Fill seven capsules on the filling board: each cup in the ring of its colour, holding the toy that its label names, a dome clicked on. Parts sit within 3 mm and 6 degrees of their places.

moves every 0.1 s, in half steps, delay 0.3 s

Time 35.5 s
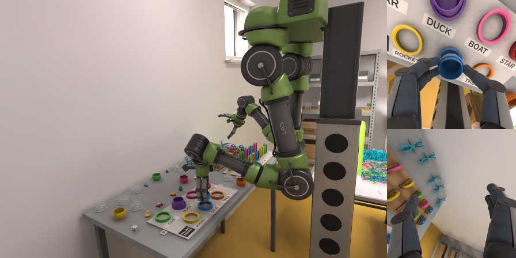C512 R544573614445543571473410534126t500425646i512574647m488574647e613584526 L502614470500600501525499597041t500529645i512470646m488472647e576580425

Lt500503500i500497500m500497500
L500502498t500503500i500496500m500496500
Lt500505500i500495500m500493500
Lt500505500
Li500498500m500496500
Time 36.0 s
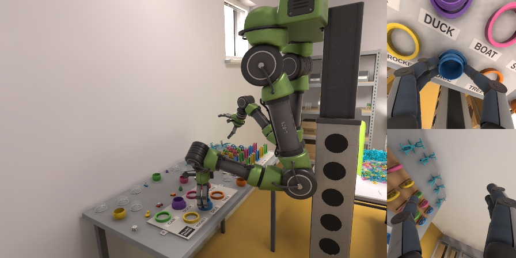C512 R544573614445543571473410534126t500425646i512574647m488574647e613584526 L502620470500600500525500597045t500531645i512469647m488470647e578580424

L502496499
L502482499
L502464500
L507450506
L517446515
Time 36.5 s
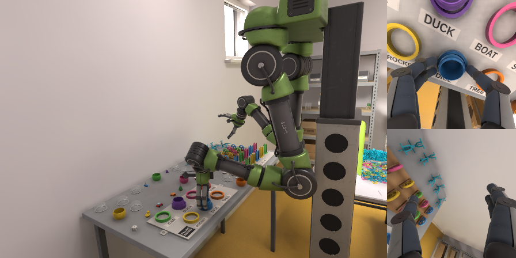C512 R544573614445543571473410534126t500425646i512574647m488574647e613584526 L502620469500600500525500597056t500537645i512464646m488464647e578580424

L538454536500502500500
L562466559500504500500
L582480576
L592490585500504500500
L595496590500506498500
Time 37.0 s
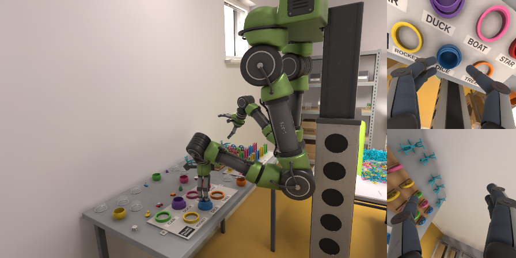C512 R544573614445543571473410534126t500425646i512574647m488574647e613584526 L506610473500600500526500597056t500537645i512464646m488464647e576580421

L597498592502506499500
L597500592502506499500
L597500590502506499500
L597502590502506499500
L595502590
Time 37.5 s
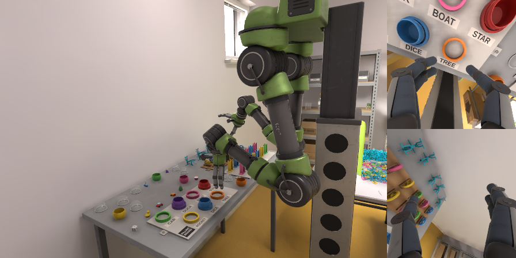C512 R544573614445543571473410534126t500425646i512574647m488574647e613584526 L523608490500600499529501596056t500537645i512464646m488464647e570579411

L586508583502504500500
L575514572
L553522550
L534528529502502499500
L516524512
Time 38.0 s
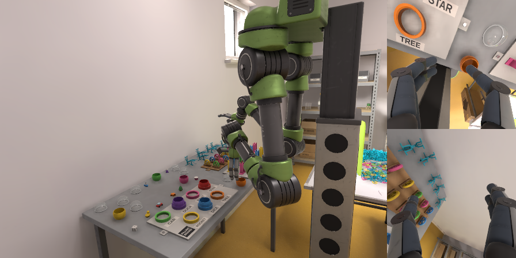C512 R544573614445544571473410534126t500425646i512574647m488574647e613584526 L543609509500600499533501595056t500537645i512464646m488464647e556582414

L508516502
hold
L500502498
hold
hold
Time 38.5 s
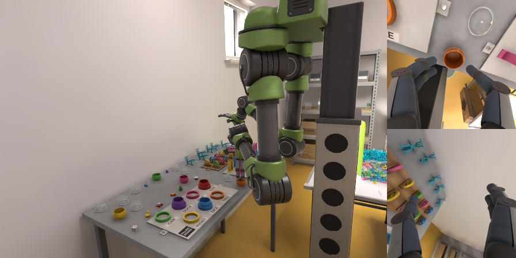C512 R544573614445544571473410534126t500425646i512574647m488574647e613584526 L550614516500600500534500594056t500537645i512464646m488464647e553583418

hold
L497514503
L494530509
L496540509
L499538506t500496500i500504500m500504500
L500526502500500500500t500495500i500505500m500505500
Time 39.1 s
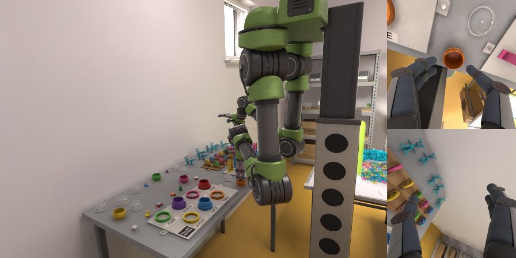C512 R544573614445544571473410534126t500425646i512574647m488574647e613584526 L550614516500600500534500594056t500537645i512464646m488464647e554583417

L500514498m500505500
Lt500495500i500505500m500505500
Lt500495500i500505500m500505500
Li500505500m500505500
Lt500499500i500501500m500501500
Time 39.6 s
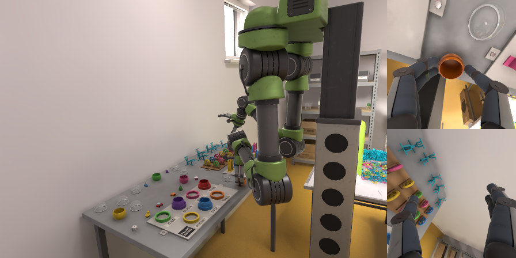C512 R544573614445544571473410534126t500425646i512574647m488574647e613584526 L549621518500600500534500594048t500533645i512468647m488468647e554583417

Lt500496499i500503499m500503499
Lt500492498i500506498m500506498
L500490498t500490497i500508498m500507498
L500474498
L490452491t500490498m500507499
L473434477
L449432456
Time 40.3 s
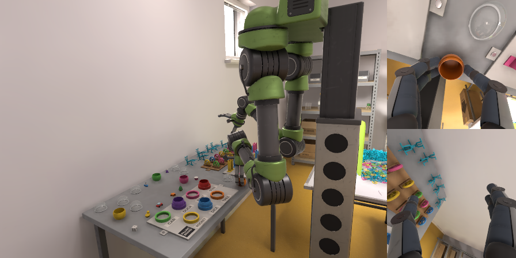C512 R544573614445544571473410534126t500425646i512574647m488574647e613584526 L549621518500600500534500594041t500530645i512471646m488471646e554583417

L428448435
L411470420
L402486414
L400498413
L401510416
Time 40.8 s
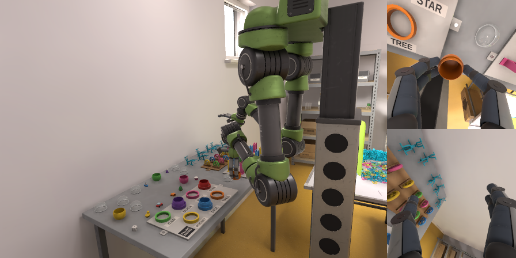C512 R544573614444544571473410534126t500425646i512574647m488574647e613584526 L540609510500600500534500594041t500529645i512471646m488471647e556582416

L415526427
L437544445
L463554466
L483554484
L496542493t500496499i500504499m500504499
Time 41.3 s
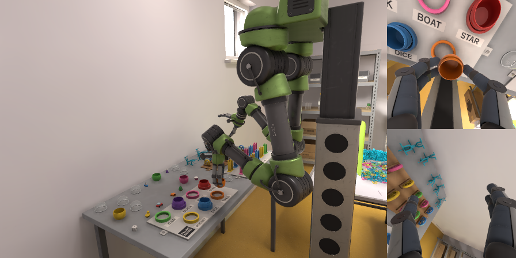C512 R544573614444543571473410534126t500425646i512574647m488574647e613584526 L520610493501600501534499594041t500529645i512471646m488471647e568581415

L500524498t500501500i500501500m500501500
Lt500502500i500498500m500498500
Lt500502500i500497500m500497500
Lt500503500i500495500m500495500
Lt500505500i500495500m500494500
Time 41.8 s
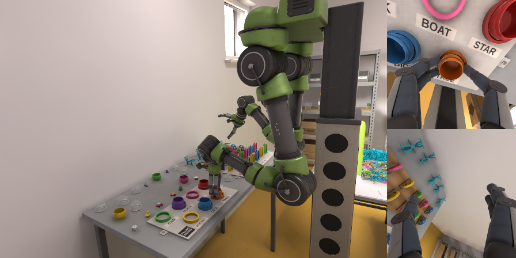C512 R544573614445543571473410534126t500425646i512574647m488574647e613584526 L516619490500600500534500594043t500531645i512471646m488471647e571580415

L500500498i500496500
hold
L502498499
L502482500
L500466502
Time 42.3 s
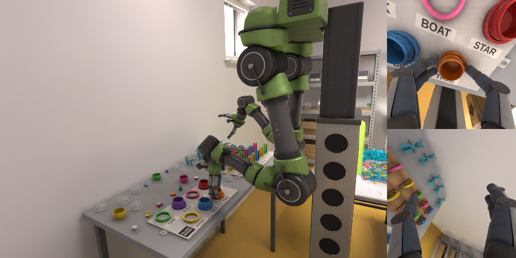C512 R544573614445544571473410534126t500425646i512574647m488574647e613584526 L516620490500600500534500594054t500536645i512465646m488465647e571580415

L486448513
L472444530
L451452556
L434466576
L422482590
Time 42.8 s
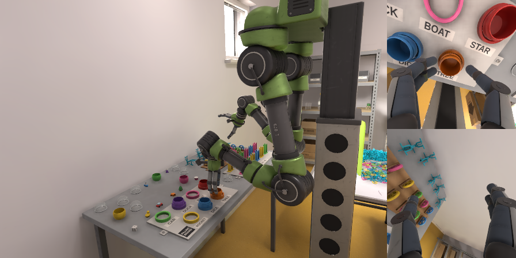C512 R544573614445543571473410534126t500425646i512574647m488574647e613584526 L515614491500600500534500594055t500536645i512465646m488464647e570581416

L417492595
L416496597
L414498596
L414498596
L417500593
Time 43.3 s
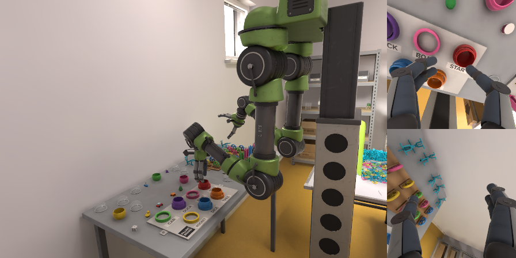C512 R544573614445544571473410534126t500425646i512574647m488574647e613584526 L500609509500600500534500594055t500536645i512465646m488464647e552584433

L425506585
L437512573
L454522551
L474526531
L489522512
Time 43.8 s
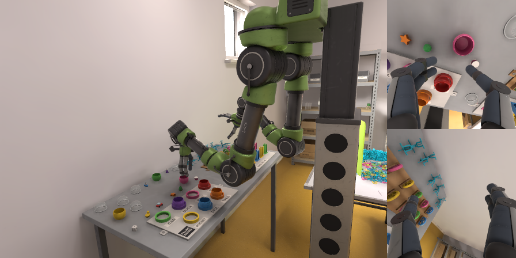C512 R544573614445544571473410534126t500425646i512574647m488574647e613584526 L482609529501600499534500594055t500536645i512465646m488464647e534581452

L497514503
hold
hold
hold
hold
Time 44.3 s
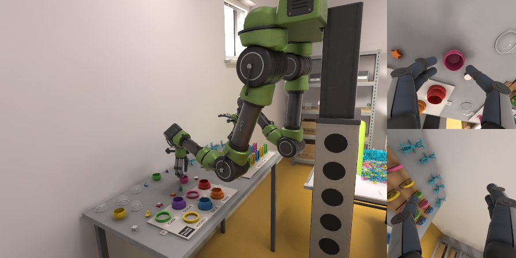C512 R544573614445543571473410534126t500425646i512574647m488574647e614584526 L477614534500600500534500594055t500536645i512465646m488464647e529578457

L503514503
L506530508
L506540508
L505538505t500496500i500504500m500504500
L502526500m500505500
Li500505500
